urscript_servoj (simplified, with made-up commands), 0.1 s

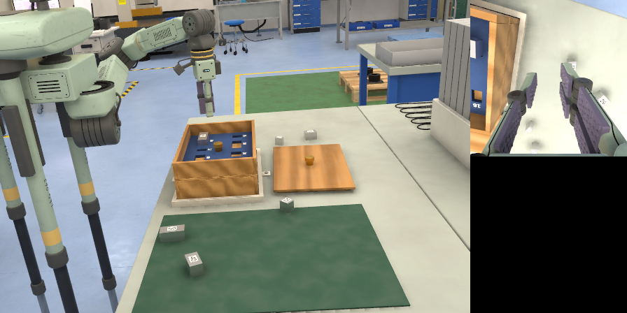R joints -96 107 59 125 57 103 127, 511 152 977, 0 -1 -100, -26 97 -1, 30. Torso joints 578. Base. Camera 654 -1160 1357, -5 92 -38, 100 3 -8
servoj([-1.6821, 1.8649, 1.0255, 2.1845, 0.9972, 1.8037, 2.2241])
rq_move(192)
set_torso([0.578])
set_base([0.000, 0.000, 0.0000])

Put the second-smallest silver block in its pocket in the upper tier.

servoj([-1.7612, 1.8492, 1.1245, 2.1828, 1.0825, 1.7492, 2.2722])
set_torso([0.576])
